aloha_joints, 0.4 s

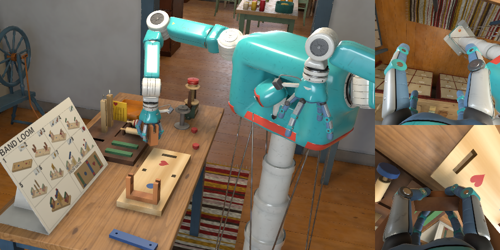R joints 58 88 -93 122 73 -54 23, 316 -402 90, 1 -1 -100, 88 47 1, 41, tips 0 -27 121, 28 0 121, 0 28 121, -28 0 121. L joints 96 75 -60 118 -62 103 -21, 349 270 435, 0 0 -100, 0 -100 0, 126, tips 0 73 123, 73 0 123, 0 -73 123, -73 0 123. Torso joints 547. Base. Camera 1258 754 915, -63 -63 -46, -73 68 6
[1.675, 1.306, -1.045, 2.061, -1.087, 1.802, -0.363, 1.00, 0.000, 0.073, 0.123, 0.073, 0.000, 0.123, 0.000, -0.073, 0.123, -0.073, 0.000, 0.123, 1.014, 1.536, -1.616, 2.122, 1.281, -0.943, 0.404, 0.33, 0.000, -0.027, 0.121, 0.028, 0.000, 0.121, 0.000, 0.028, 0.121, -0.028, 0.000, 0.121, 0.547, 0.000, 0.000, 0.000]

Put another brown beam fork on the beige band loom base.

[1.674, 1.307, -1.045, 2.062, -1.087, 1.801, -0.363, 1.00, 0.000, 0.073, 0.123, 0.073, 0.000, 0.123, 0.000, -0.073, 0.123, -0.073, 0.000, 0.123, 1.023, 1.468, -1.645, 2.258, 1.142, -0.993, 0.121, 0.21, 0.000, 0.005, 0.101, -0.018, 0.001, 0.082, 0.001, -0.018, 0.082, 0.018, 0.001, 0.084, 0.547, 0.000, 0.000, -0.001]
